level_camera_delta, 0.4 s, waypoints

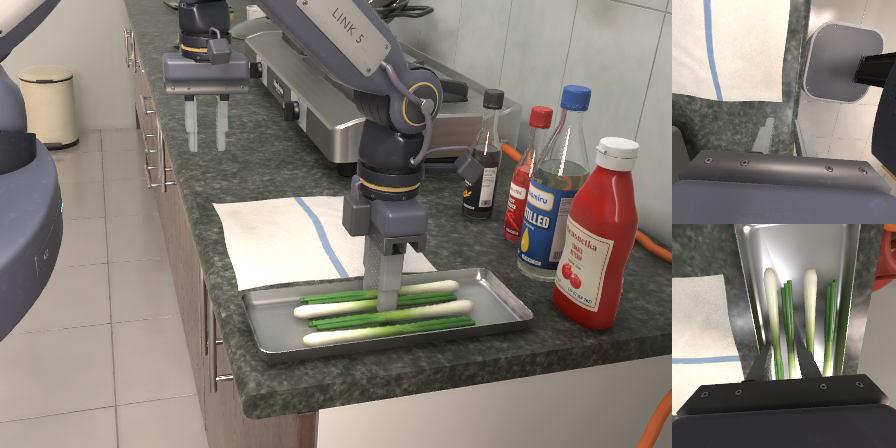R 71 403 705, 0 100 0, 30 0 -96, 35. L -164 331 979, 0 100 0, -96 0 -27, 28. Base. Camera 425, 2 42 91, 100 -5 0

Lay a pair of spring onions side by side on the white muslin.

R500504500500500500494 L500500500500500500500 B500500500
